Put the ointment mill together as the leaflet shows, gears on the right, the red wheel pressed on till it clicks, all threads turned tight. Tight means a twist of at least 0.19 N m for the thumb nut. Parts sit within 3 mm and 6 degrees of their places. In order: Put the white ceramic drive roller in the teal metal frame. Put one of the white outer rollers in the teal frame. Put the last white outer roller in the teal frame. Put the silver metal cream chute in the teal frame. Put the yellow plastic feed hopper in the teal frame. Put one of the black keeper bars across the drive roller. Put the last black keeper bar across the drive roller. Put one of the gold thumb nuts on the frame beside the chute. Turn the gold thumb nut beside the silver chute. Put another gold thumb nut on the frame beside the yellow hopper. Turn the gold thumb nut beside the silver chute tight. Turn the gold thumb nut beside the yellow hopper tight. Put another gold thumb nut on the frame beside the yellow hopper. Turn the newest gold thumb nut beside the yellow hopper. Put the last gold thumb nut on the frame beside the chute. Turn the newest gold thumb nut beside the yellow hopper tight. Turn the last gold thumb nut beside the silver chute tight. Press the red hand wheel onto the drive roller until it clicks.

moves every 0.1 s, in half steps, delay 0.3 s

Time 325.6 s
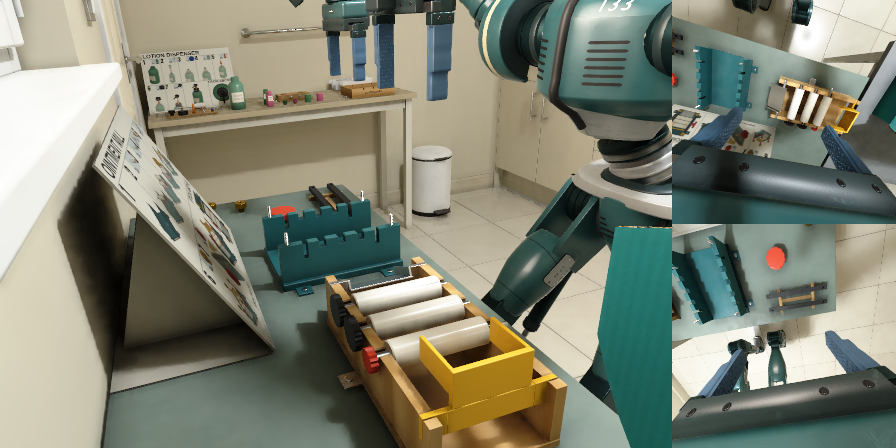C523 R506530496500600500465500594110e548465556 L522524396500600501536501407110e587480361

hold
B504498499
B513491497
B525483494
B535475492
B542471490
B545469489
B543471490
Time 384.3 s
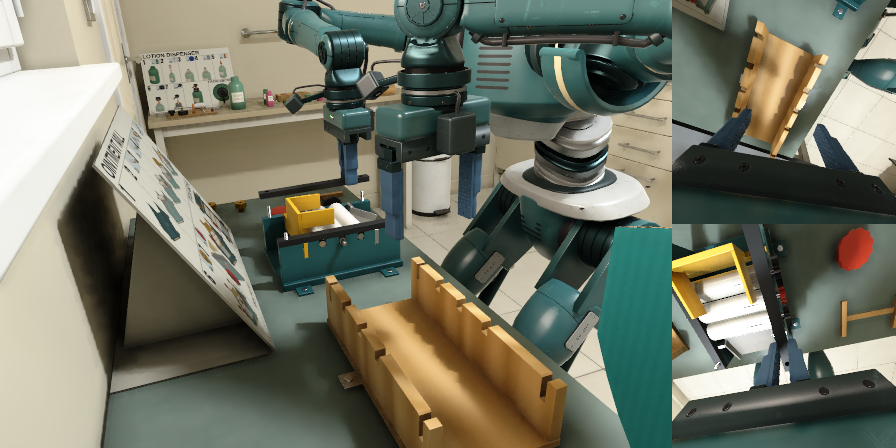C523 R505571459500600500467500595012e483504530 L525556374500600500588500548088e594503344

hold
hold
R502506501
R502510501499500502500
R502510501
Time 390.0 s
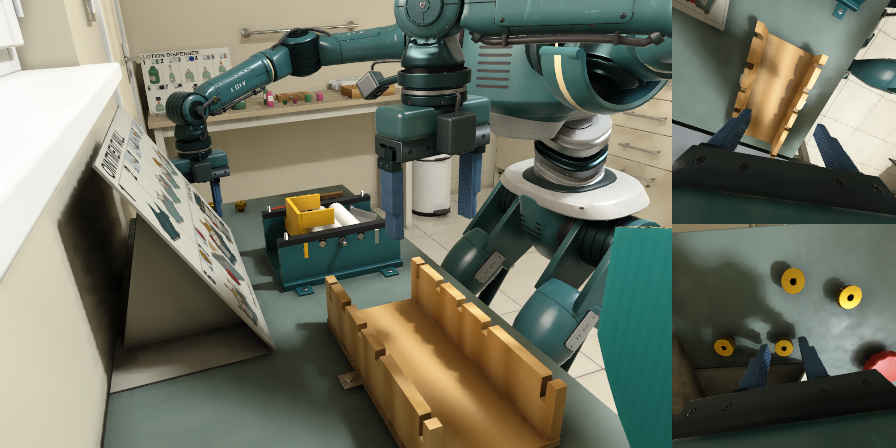C523 R432593482500600500587500549039e482520535 L525556374500600500588500548088e594503344

hold
R500500500500500500460
hold
hold
hold
hold
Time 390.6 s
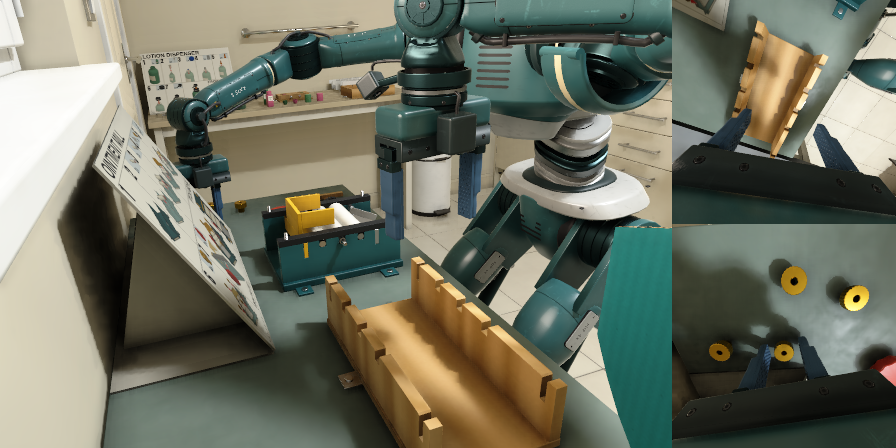C523 R432595482500600500587500549036e482521535 L525556374500600500588500548088e594503344

hold
R500496500
R502478501
R511460506
R544464527e505464561
R579478547
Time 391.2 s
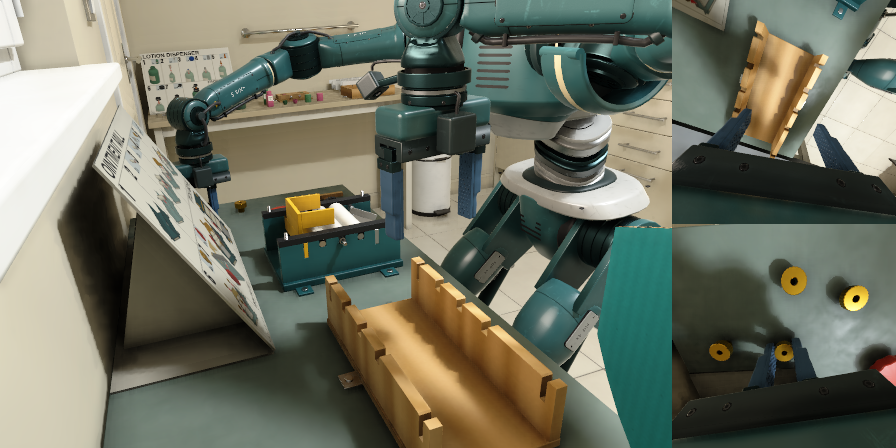C523 R432595482500600500587500549023e482521535 L525556374500600500588500548088e594503344

R603482553
R612480545
R617474528
R620470508501496498500
R614464480501484498500e510474516
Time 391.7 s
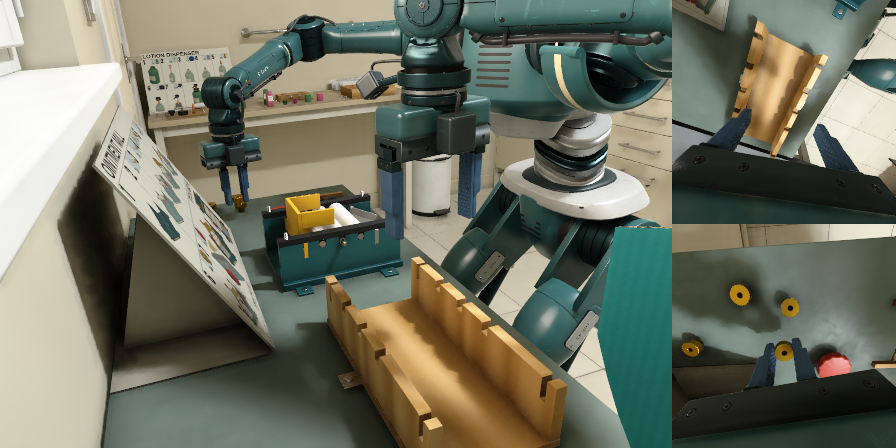C523 R450587491499600500587501549023e485514552 L525556374500600500588500548088e594503344

R607462455501468498500
R596464437501438498500
R583464426500412500500
R573468419500398500500
R568470413500396500500e479480411
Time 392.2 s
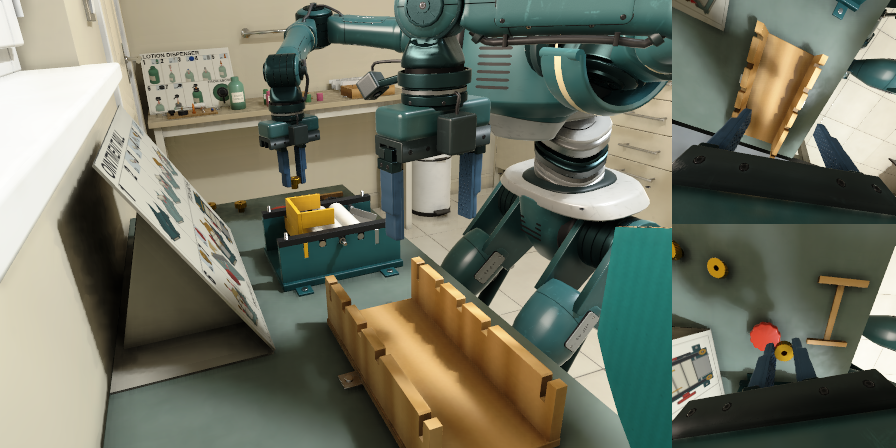C523 R480578487500600500577500563023e489508562 L525556374500600500588500548088e594503344

R563472411498398499500e484482406
R560474408498398499500e489486404
R560476408500398500500
R560478408500398500500
R560482408498398499500
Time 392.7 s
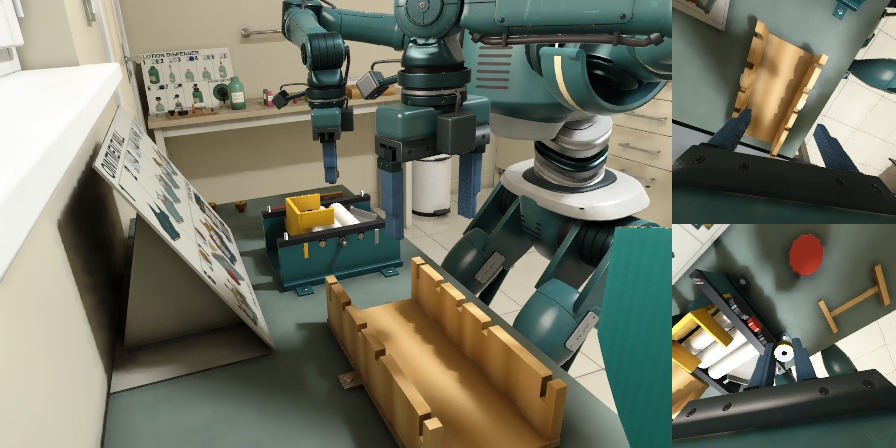C523 R498570465499600500495500600023e484503541 L525556374500600500588500548088e594503344

R560488408498402499500
R560498414498418499500
R555508423498440499500
R535520452500468500500
R513530481500490500500
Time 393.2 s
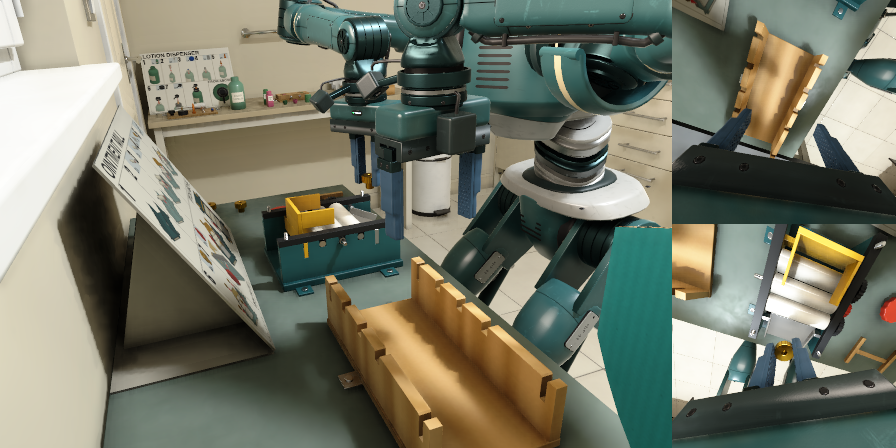C523 R514566440499600500417499555023e485503512 L525556374500600500588500548088e594503344

R501522498
R499508502498500499500
hold
hold
R498506499500494500500
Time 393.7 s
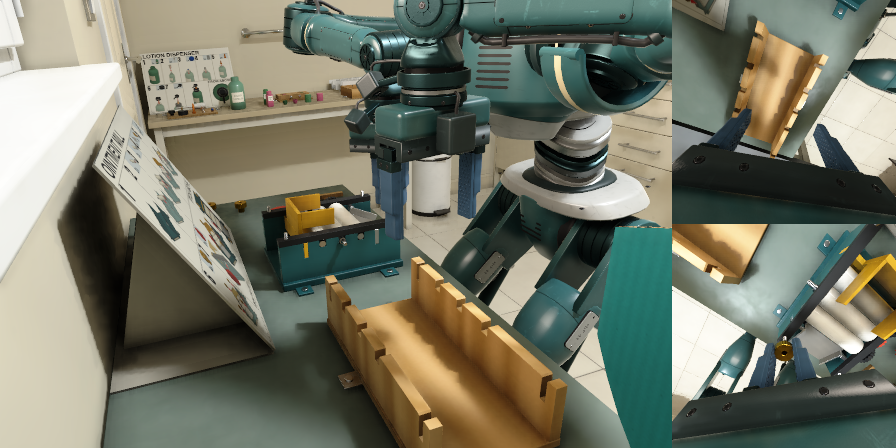C523 R520571432500600500407500537023e488507499 L525556374500600500588500548088e594503344

R496512499500486500500
R496512499
R498510499499496502500
R500510500
R500510500500506500500
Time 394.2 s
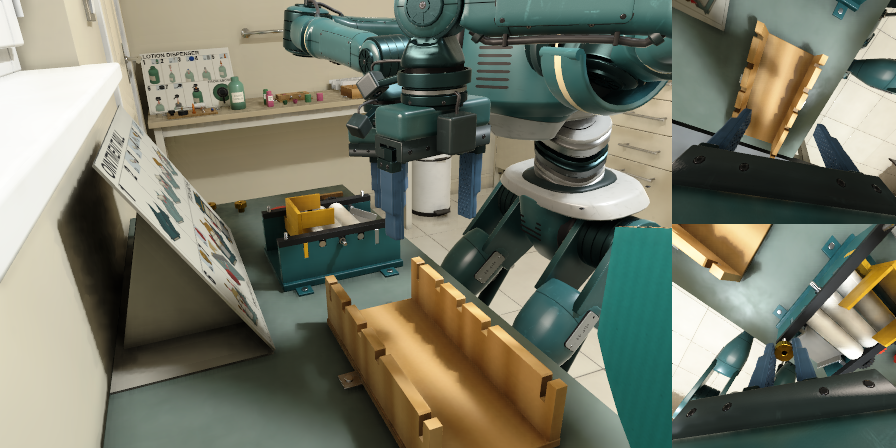C523 R520572432500600500405500531023e488508500 L525556374500600500588500548088e594503344

R500506500500546500500e504490495
R500502500502588501500
R499500502503610499500
R500500500502612501500
R500500500502612501500
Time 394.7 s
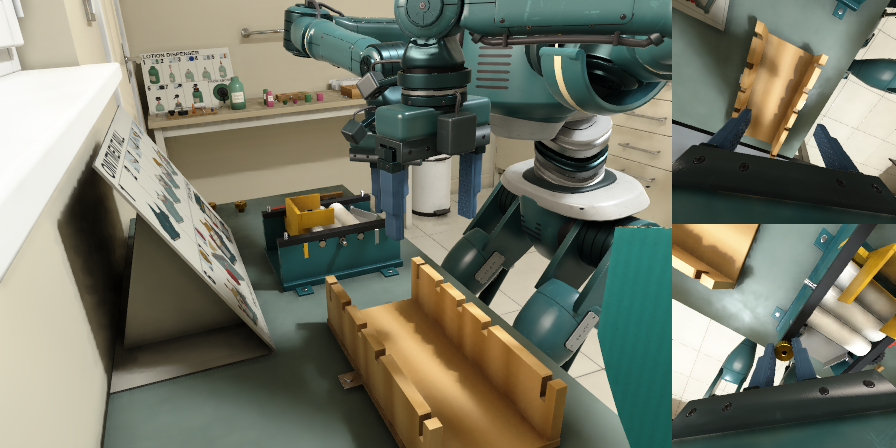C523 R520574432499600499414500551023e488508499 L525556374500600500588500548088e594503344

R500500500500612500500
R501500498500612500500
R501500498501614498500
R501500498501614498500
R501500496500612500500
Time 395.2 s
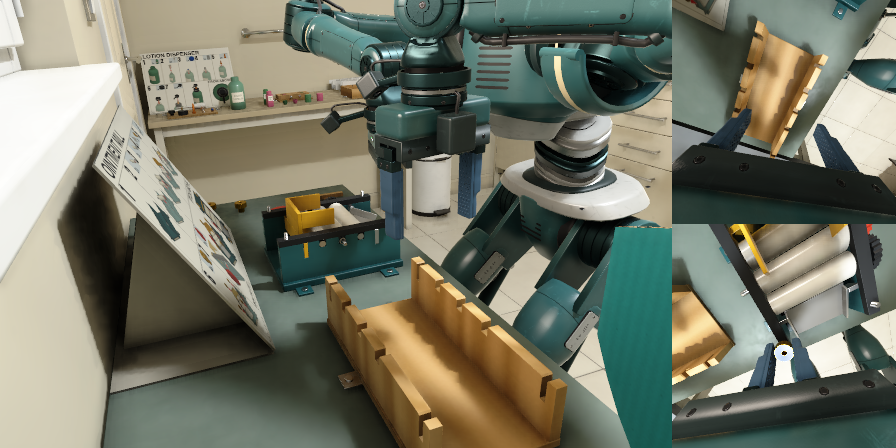C523 R520574432499600500501500600023e489505499 L525556374500600500588500548088e594503344

R501498496500612500500
R499498496500612500500e506480496
R499498496500612500500
R499498496500614500500
R500498494500614500500
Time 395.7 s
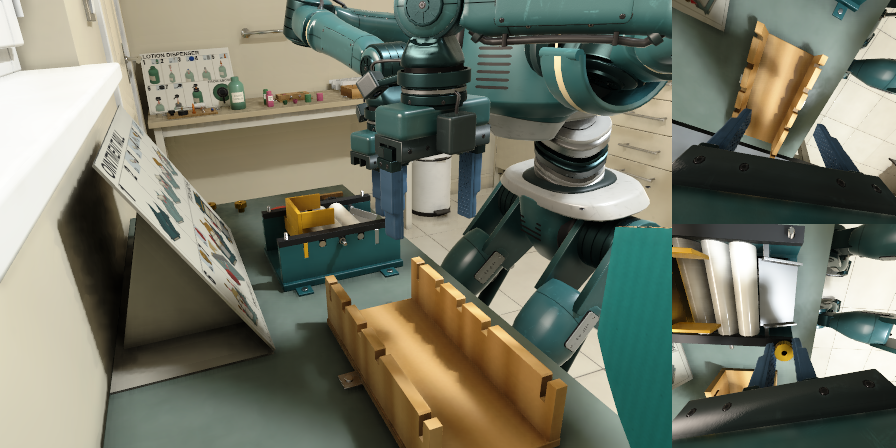C523 R520575432499600500587501549023e489503499 L525556374500600500588500548088e594503344

R498498493500612500500
R498498493498612499500
R498498493498614499500
R497498495498614499500
R496498494498612499500
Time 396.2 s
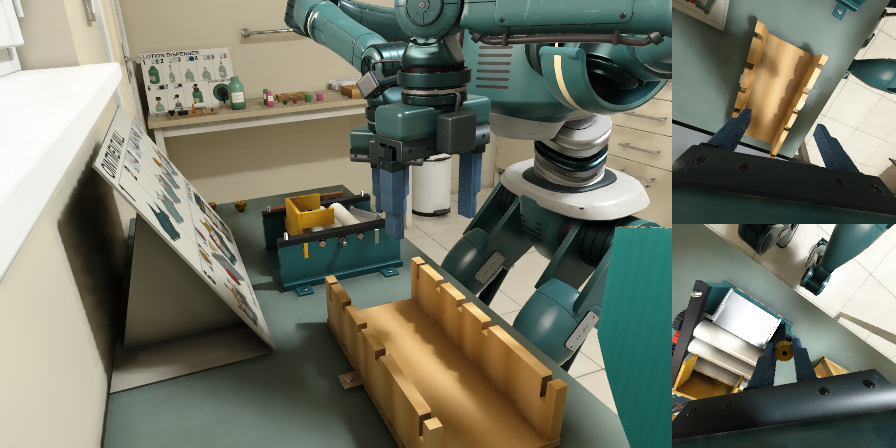C523 R520575432499600501586501450023e491499498 L525556374500600500588500548088e594503344

R496498494500612500500e510476495
R496498494500614500500
R496496494500614500500
R497496495500606500500
R497496497500566500500
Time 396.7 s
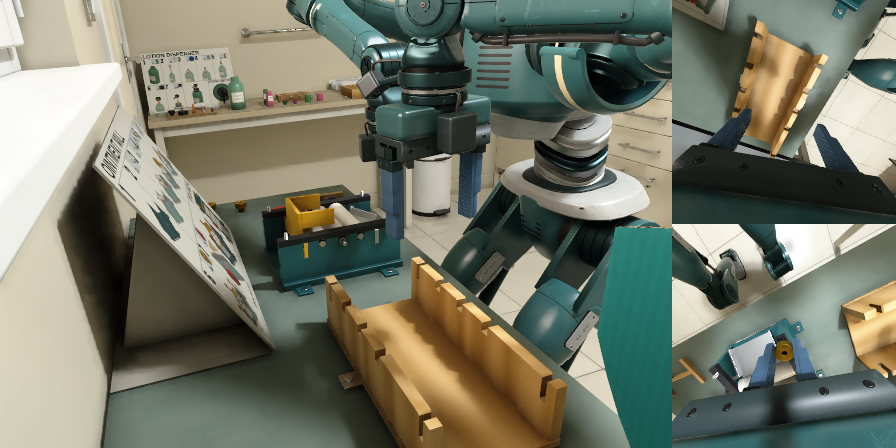C523 R520575432500600500499500400023e492494497 L525556374500600500588500548088e594503344

R497496497500524500500
hold
hold
R497496497499500502510 L500500500500500500460
L500500500500500500460
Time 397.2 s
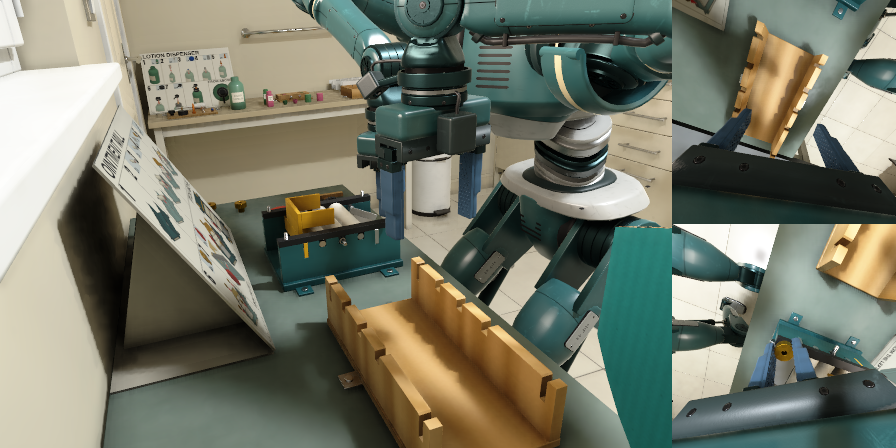C523 R520575432500600500442500419023e494489496 L525556374500600500588500548088e594503344

R499498497500498500500 L500500500500500500460
R500500500 L500500500500500500461
hold
R500500500
hold
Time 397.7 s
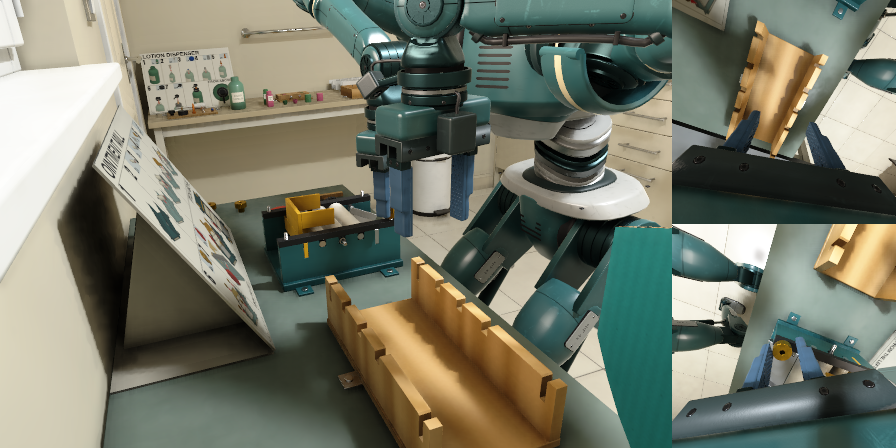C523 R520574432499600500442499419033e494489496 L525556374500600500588500548061e594503344

hold
R500496500 L498500506500496500500
R500476500 L495502536500474500500
R496456505500498500500 L492506569500448500500e462472507
R478448522500490500500 L492504582500426500500
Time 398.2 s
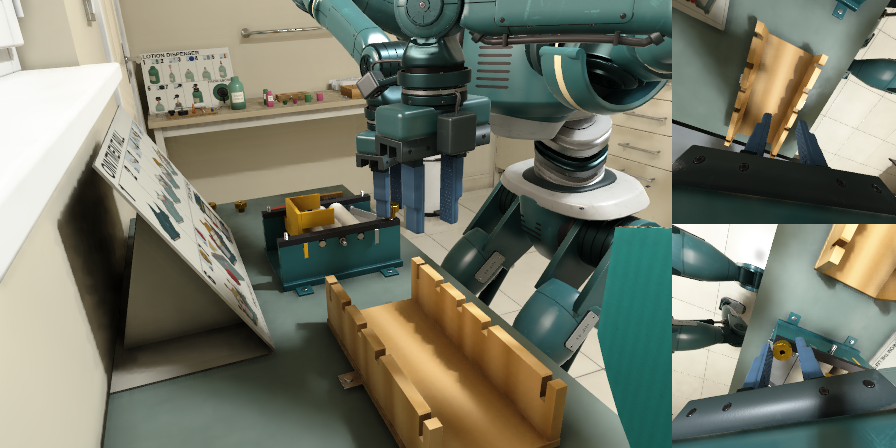C523 R520574432499600500442500419033e494489496 L525556374500600500587500549035e594503344

R455452542500476500500 L491502579499410502500
R435466559500448500500 L490502577501402503500
R425480568500422500500 L492502577502402501500e445466520
R423492574500408500500 L492502577502402501500e443460526
R423498574499404502500 L492500577500402500500e439460531
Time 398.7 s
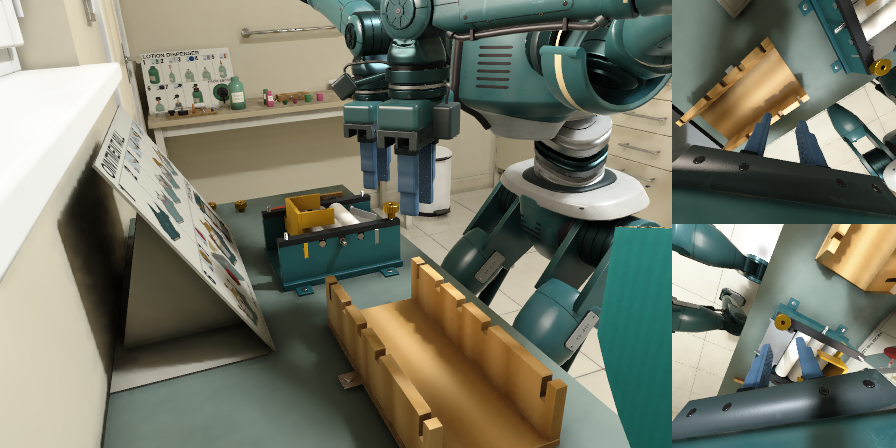C523 R513563438499600500453500411033e493485504 L523557392500600500544500590035e584497346

R424502572499404502500 L492502575500402500500e438462536
R423506569500404500500 L492504575499402502500e438462541
R423510569500402500500 L492508575501400503500e441462546
R424512572501402503500 L492512575502404501500e439464552
R424516572499404502500 L491524573502414501500
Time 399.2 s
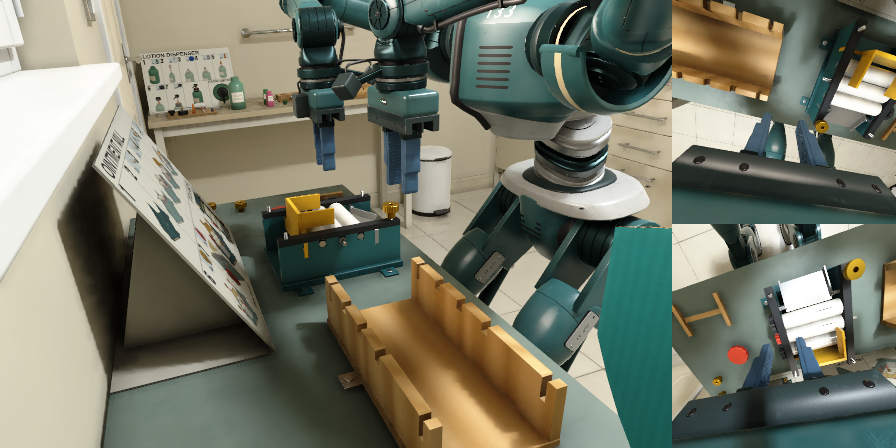C523 R493562457500600499536499407033e486491529 L521558413500600500456500590035e568487354

R426520571499404502500e506524559 L492536565502430501500
R427524569499402502500 L495540541502460501500
R427524569499402502500 L499536515
R427528569500404500500 L500522500500498500500
R428532567499404502500
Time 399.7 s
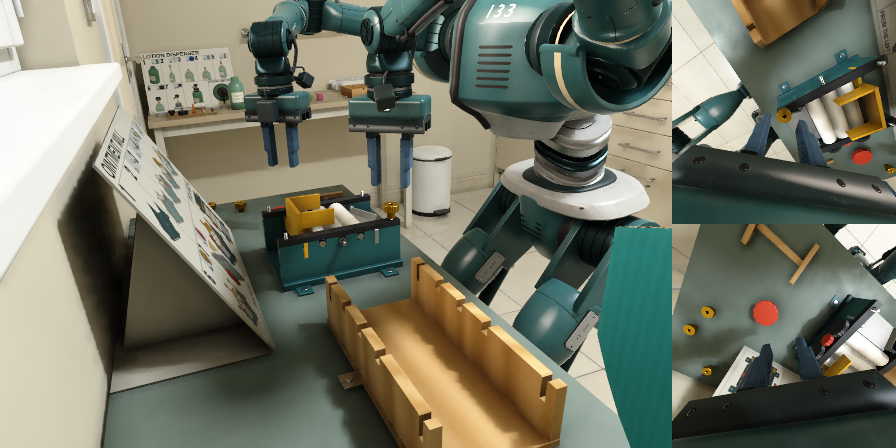C523 R473566476500600500595500470033e486499548 L519564432500600500406500535035e551479368

R428538567499404502500
R430544566499410502500e506520521 L500500500
R438550560500432500500e504520514
R448554548501456503500
R470550528501480503500
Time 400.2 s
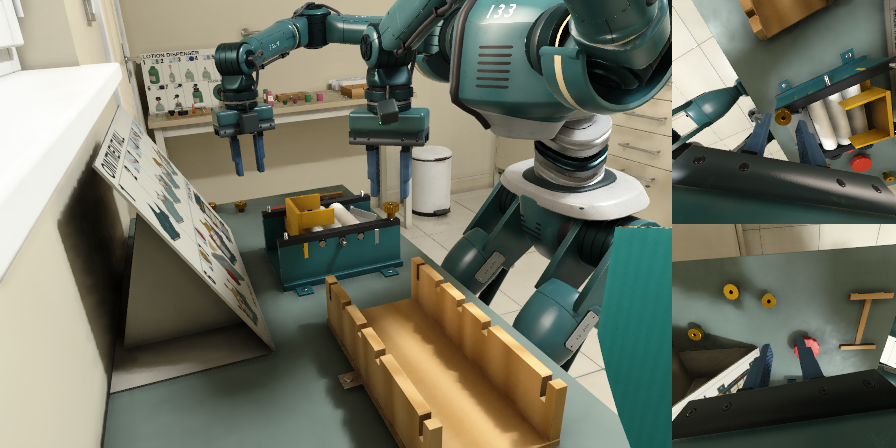C523 R453574494500600500583500555033e488507559 L519568432500600500406500533035e548480370

R491538510
R500520500500498500500
hold
hold
hold
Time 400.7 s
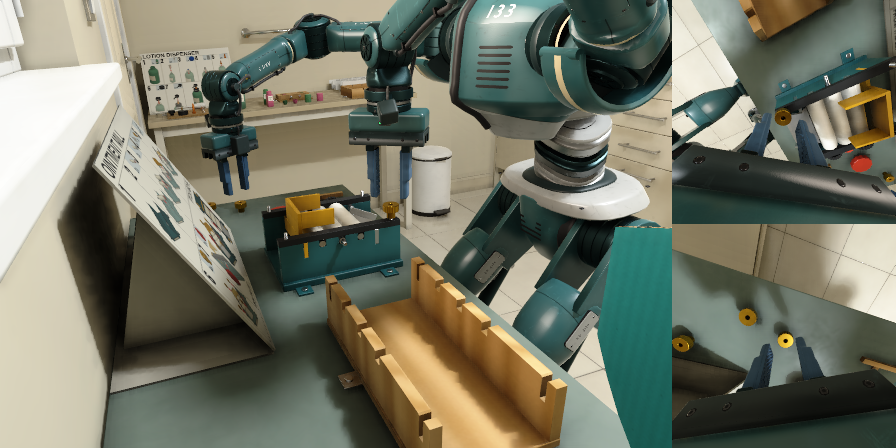C523 R444586503500600500565500576033e488513561 L519568432500600500406500533035e548480370

R503514499500502500507 L502510501502484501500
R506528500 L502520501502470501500
R506532502 L502522501500470500500
R502526501 L500520500500476500500
R500522500 L500520500500480500500
R500520500 L500518500500482500500
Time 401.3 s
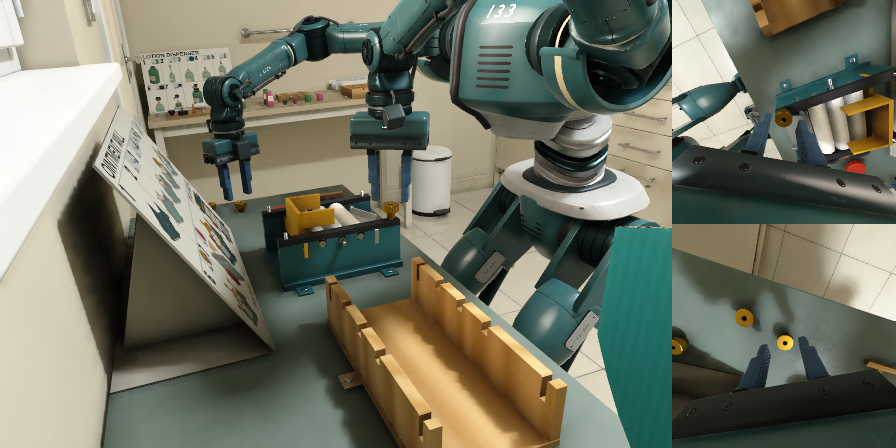C523 R445590502500600500565500576040e488515561 L520570432499600501403499523035e547481370

R500512500 L500510500
hold
L500500500500500500500
hold
R500500500500500500460 L500500500500500500465
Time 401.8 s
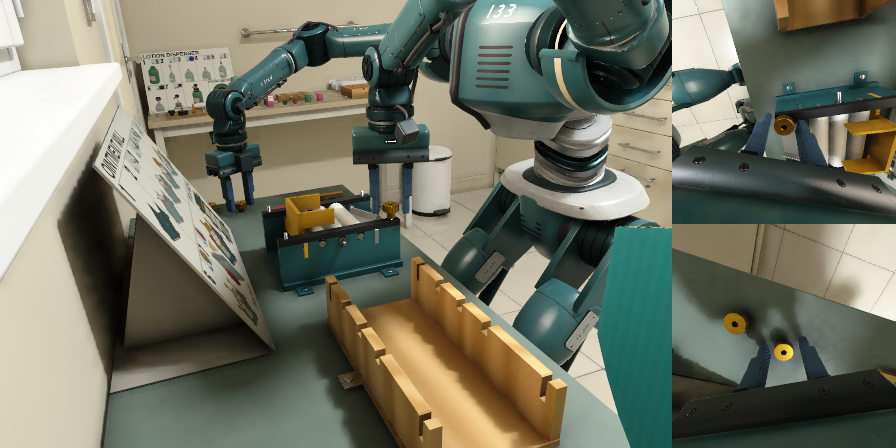C523 R445595503500600500565500576040e488517560 L520574432499600501400499505035e545482371

hold
hold
L500500500
hold
hold
R500498500 L500500500500508500500
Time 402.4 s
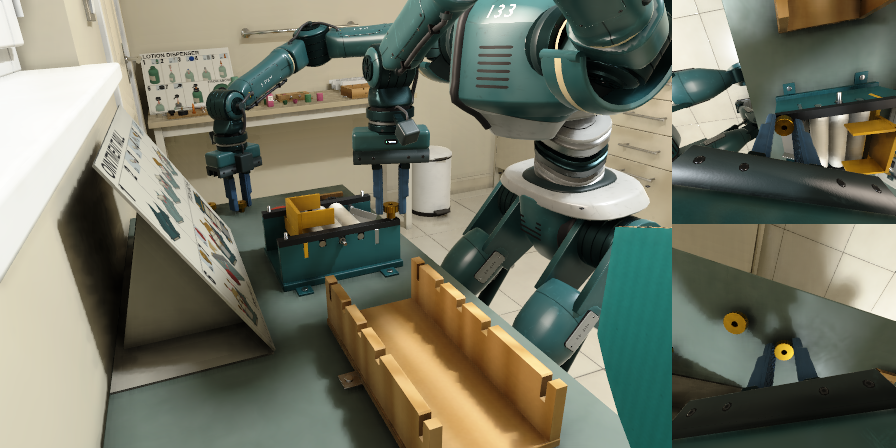C523 R445595502500600500565500576024e488517560 L520574432499600501400499505024e545482371

R500480500 L500500500500546500500e500502500
R501458496500498500500 L500500500500588500500
R508440475500484500500 L500500500500608500500
R519436454500468500500 L500500500500612500500
R529438430500444500500 L500500500500612500500
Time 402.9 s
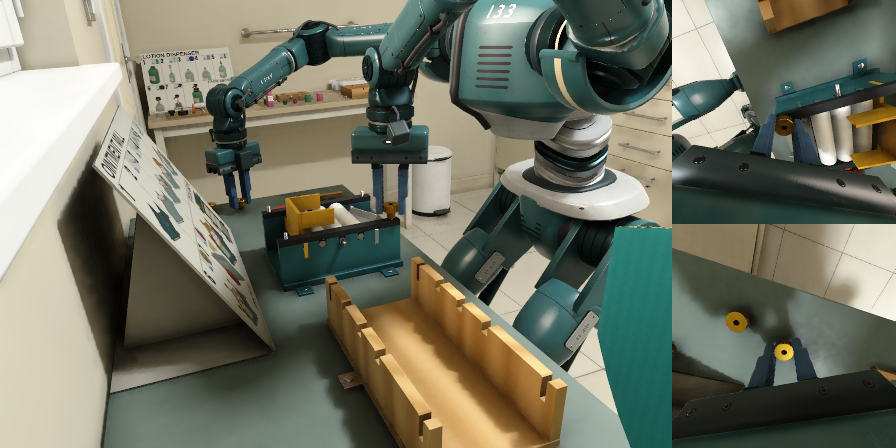C523 R445592502500600500565500576023e488516560 L520574432500600501404499528024e545483371

R538444416500424500500e486472453 L500500500500612500500e500510494
R541448406500416500500e484470440 L500500500500612500500
R542452404498414499500 L499500502500612500500
R542458402498414499500 L499500502500614500500
R544464403499414502500 L499500502500614500500
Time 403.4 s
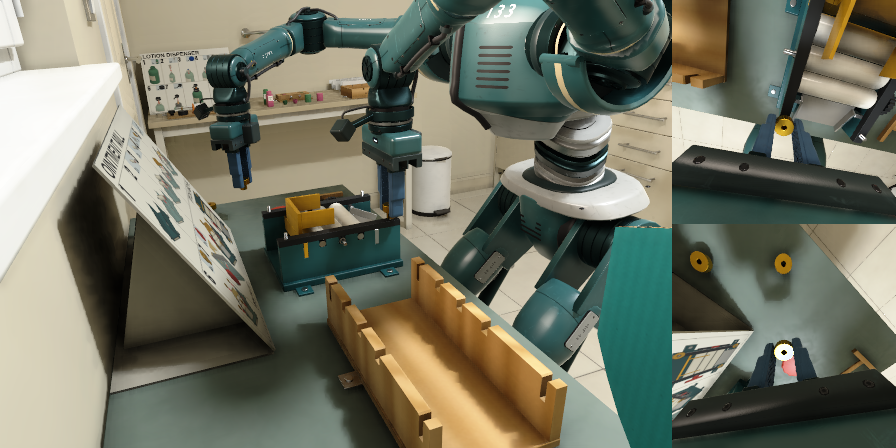C523 R452576486500600500523500597023e486510554 L520575432500600501476499597024e545487368

R545468401499414502500 L499500502500612500500e499506496
R543474400498418499500 L499500502499612502500
R539492412498436499500 L499500502500612500500
R532512426500456500500 L499500502500614500500
R518524458500478500500 L499500502500614500500e499508497
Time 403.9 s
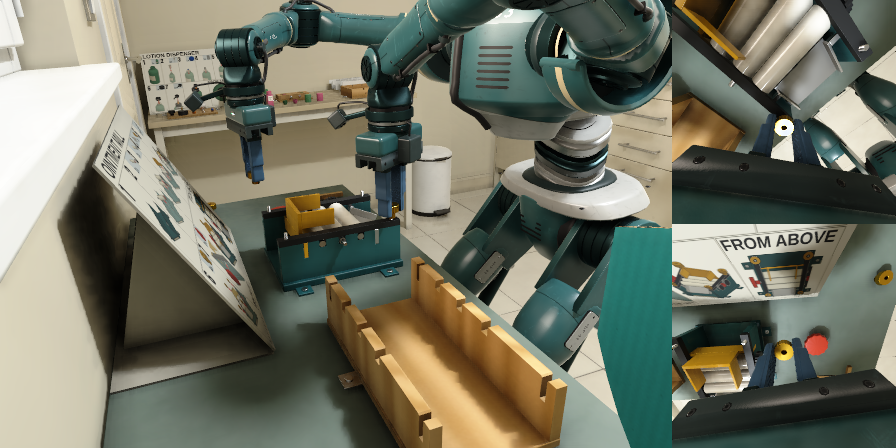C523 R464566460499600500446499584023e483505535 L520575432501600501572499570024e545491367

R507526485 L499500502500612500500
R500518500 L499500502500612500500
L499500502500612500500e499510496
L501500503500612500500
L501500503500614500500e501502496
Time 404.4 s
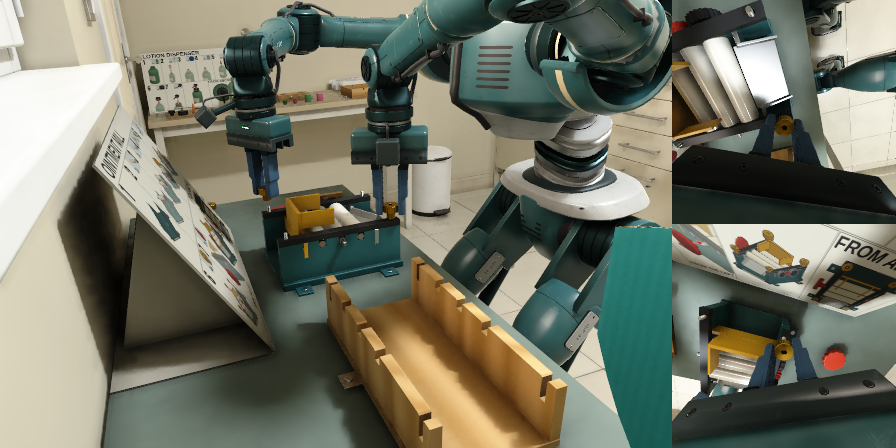C523 R470570447500600500425500566023e483508521 L520575432500600500596500473024e544493366

L501500503500614500500
L501500503500612500500
L501500503501612498500
L502500501501614498500e501506498
L502500501500614500500
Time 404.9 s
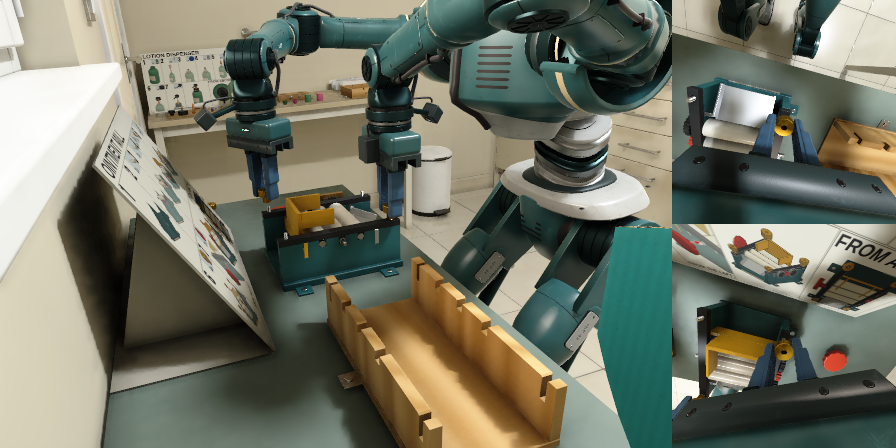C523 R469570447500600500425500566023e482508521 L520575432500600500524500403024e544495365

L502500501500604500500
L502498501500566500500
hold
L500498500500504500500
hold
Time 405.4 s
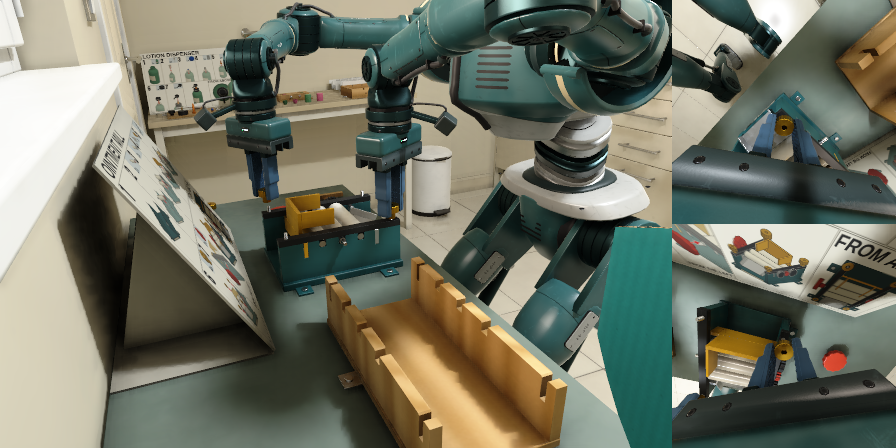C523 R469570447500600500425500566023e482508521 L520575432500600501433501426024e545498364

hold
L500498500500500500510
hold
hold
hold
R500502500500496500500 L500502500500492500500
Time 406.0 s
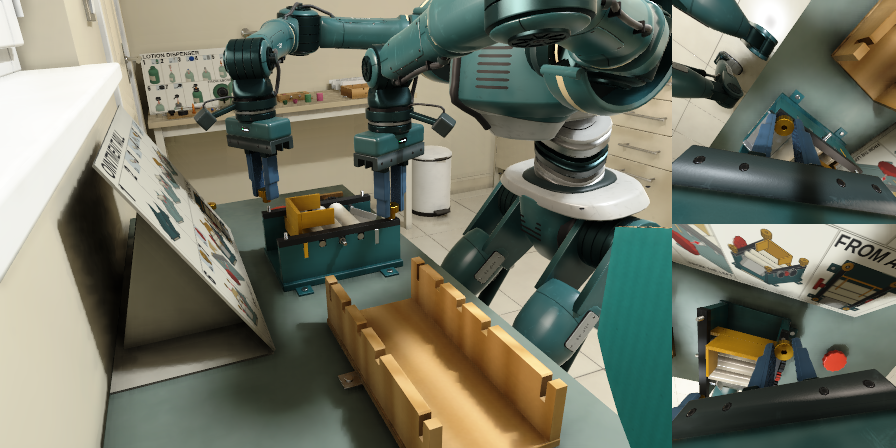C523 R469570447500600500425500566023e482508521 L520575432500600501429500429029e545498364

R502506501500476500500 L500502500500452500500e499492504
R503510499500460500500 L502500501500412500500
R503512499500468500500 L500498500500392500500
R501512498500486500500 L500500500500388500500e499492504
R500510500 L500500500500388500500
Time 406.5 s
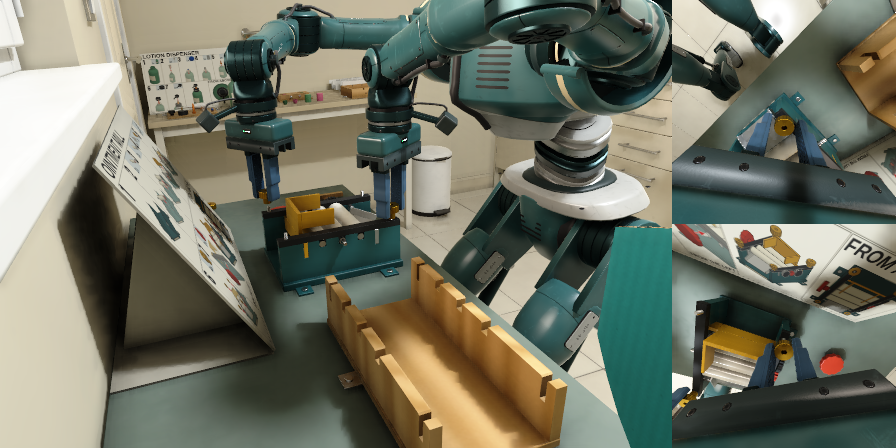C523 R470571447500600500418500557023e482509521 L520575432500600501448500415034e544498364

R500508500500508500500 L500500500500388500500e499492504
R500506500502546501500 L500500500500386500500
R500502500502588501500 L500500500502386501500e501492504
R500502500500608500500e501486496 L500500500502388501500
R500502500500612500500 L500500500500388500500
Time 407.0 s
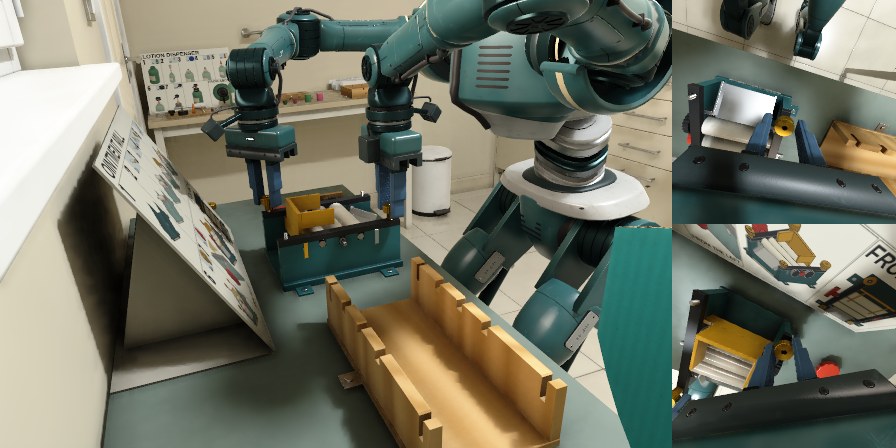C523 R470574447499600501416499554024e482510520 L520574432500600500547500412034e544496365

R500502500502612501500 L500500500500388500500e501486503
R500500500502614501500 L500500500500388500500
R500500500502614501500 L500500500502388501500
R501500498502612501500 L500500500502388501500e501492504
R501500498502612501500 L501500498500386500500
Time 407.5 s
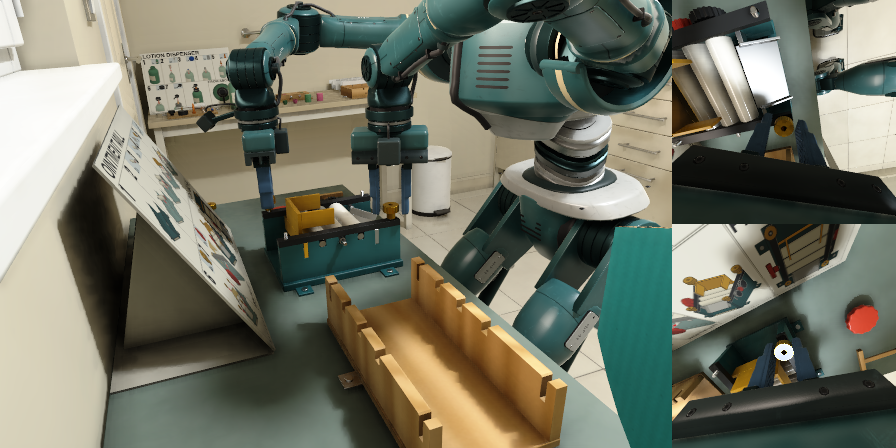C523 R470574447499600501499499600023e483508520 L520574432500600500600500497034e544493366

R501500498500612500500 L500500500500386500500e500486506
R499500497500612500500 L500500500500388500500
R499500497500612500500 L500500500500388500500e500486506
R499500497500614500500 L500500500500388500500
R499500497500614500500 L498500499500388500500e500486506
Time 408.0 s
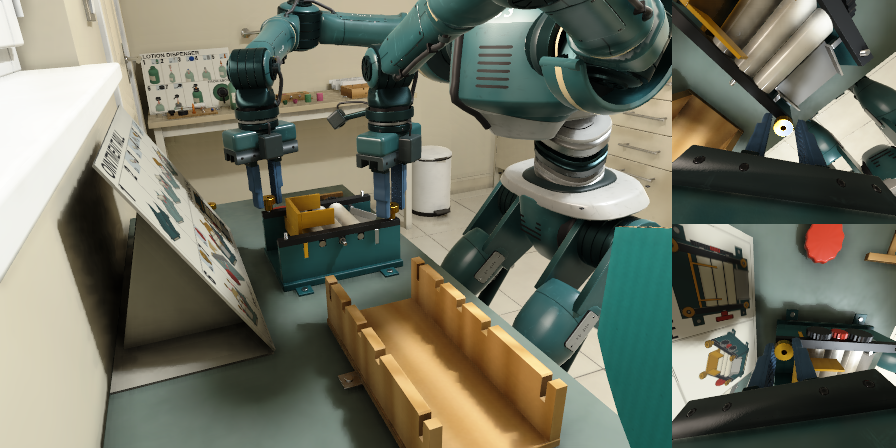C523 R470574447499600501586500551023e483506520 L520574432500600501553499585034e545491367

R499500497500612500500 L500500500500388500500
R499500497500612500500 L500500500500388500500e501482509
R499500497500612500500 L500500500502388501500
R499500497500614500500e504484489 L498500499500388500500
R499498497501614498500 L501500498500386500500
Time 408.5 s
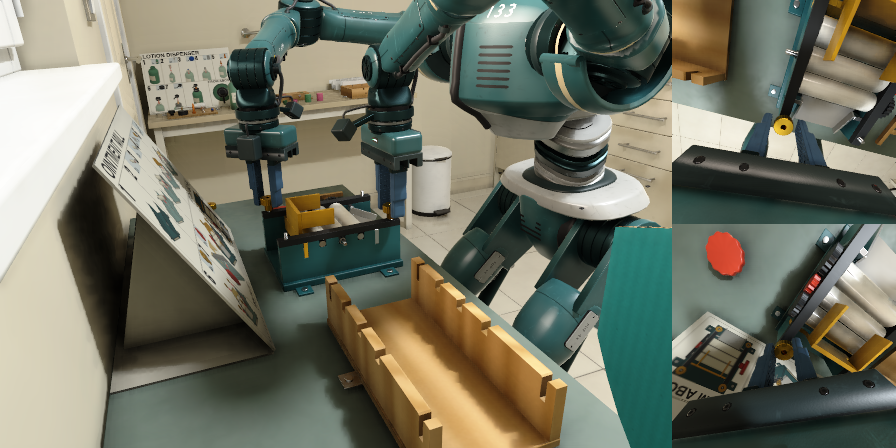C523 R470574447499600500587501451023e483503519 L520574432500600501453499588034e545487369

R499498497500612500500 L500500500500394500500e501482511
R499498497500612500500 L500500500500434500500
R497498497500612500500 L498500499500476500500
R499498497500614500500
R499498497500614500500
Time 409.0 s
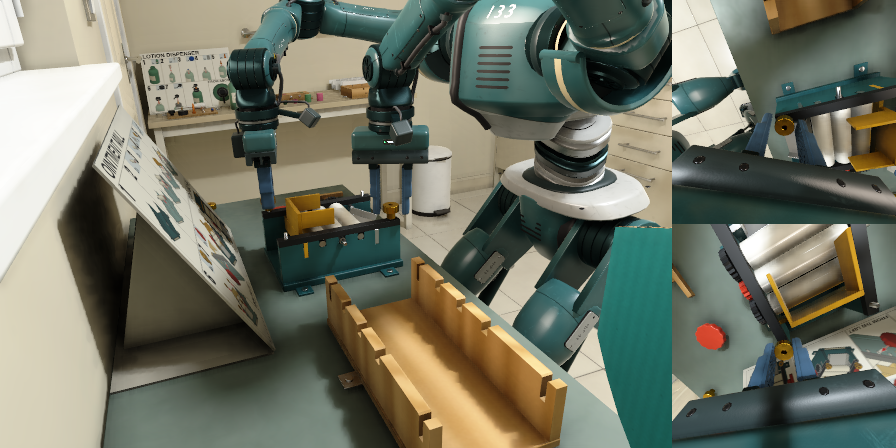C523 R470574447500600501501501400023e484500518 L520574432500600501400500509034e545483371

R499498497500612500500
R499498497500604500500e508478488
R499498497500566500500
R499498497500526500500
hold
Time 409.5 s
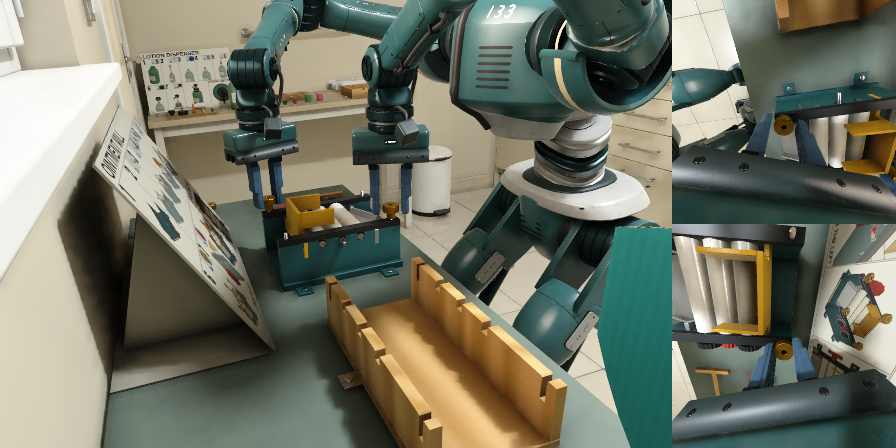C523 R470574447499600500414500449023e485496517 L520574432500600501400500505034e545482371

hold
R499498497500498500510 L500500500500500500467
R499498497500498500509
hold
hold
